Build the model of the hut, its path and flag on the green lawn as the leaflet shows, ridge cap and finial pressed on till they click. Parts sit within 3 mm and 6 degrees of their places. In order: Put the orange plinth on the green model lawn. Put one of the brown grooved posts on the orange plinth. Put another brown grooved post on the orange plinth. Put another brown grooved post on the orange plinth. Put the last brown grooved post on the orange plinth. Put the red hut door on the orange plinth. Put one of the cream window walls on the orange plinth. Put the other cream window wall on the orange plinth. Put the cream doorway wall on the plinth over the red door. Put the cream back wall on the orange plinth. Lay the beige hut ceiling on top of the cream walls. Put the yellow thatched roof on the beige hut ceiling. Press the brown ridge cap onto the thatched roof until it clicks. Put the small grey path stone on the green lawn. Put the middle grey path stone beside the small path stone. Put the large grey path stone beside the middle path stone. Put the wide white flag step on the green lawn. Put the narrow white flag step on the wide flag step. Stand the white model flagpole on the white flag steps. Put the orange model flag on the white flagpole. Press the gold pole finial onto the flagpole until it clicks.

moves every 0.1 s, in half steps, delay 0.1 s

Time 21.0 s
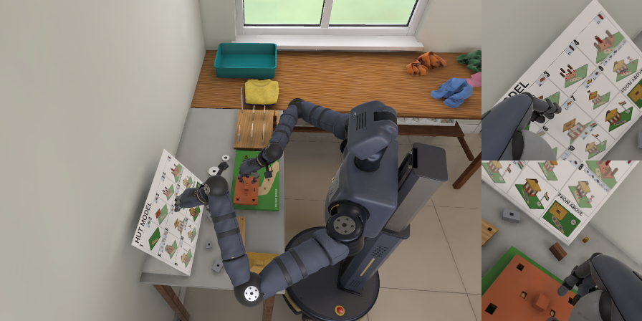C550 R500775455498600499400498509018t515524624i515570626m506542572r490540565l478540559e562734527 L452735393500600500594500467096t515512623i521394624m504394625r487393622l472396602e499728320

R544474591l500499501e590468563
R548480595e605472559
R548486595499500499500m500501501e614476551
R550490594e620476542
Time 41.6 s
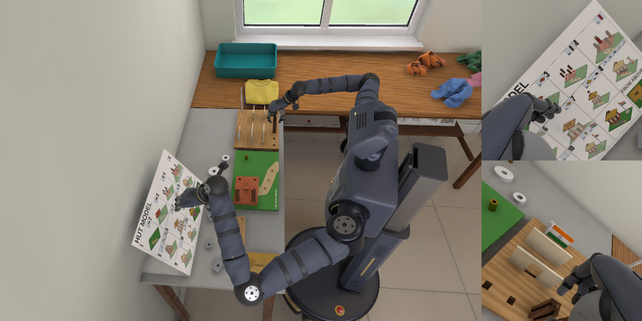C550 R535771542500600500400500507018t515524624i516570626m506544574r490541566l479539559e638714539 L452735394500600500594500467096t515512623i521394624m504394625r487393622l472396602e499728320

R500518500
R499518499
R501516499
R501512499
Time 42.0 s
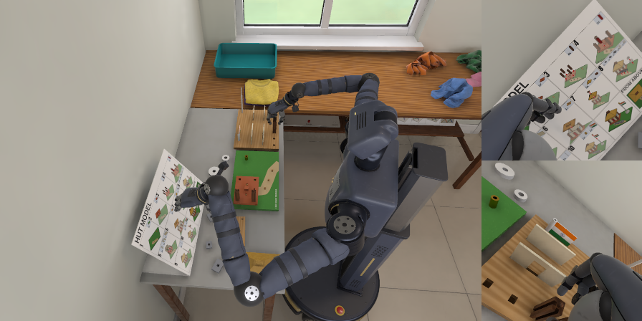C550 R535775542500600500400500507018t515524624i516570626m506544574r490541566l479539559e638715540 L452735394500600500594500467096t515512623i521394624m504394625r487393622l472396602e499728320

R500506500
hold
hold
Rt500504500i500495500
Rt500505500i500494500
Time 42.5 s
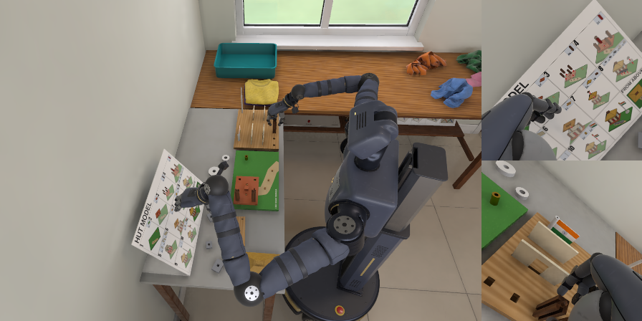C550 R535776542500600500400500507018t515524624i516570626m506544574r490541566l479539559e638715540 L452735394500600500594500467096t515512623i521394624m504394625r487393622l472396602e499728320

Rt500505500i500494500
Rt500505500i500493500
Rt500504500i500493500
Rt499504500i500493500
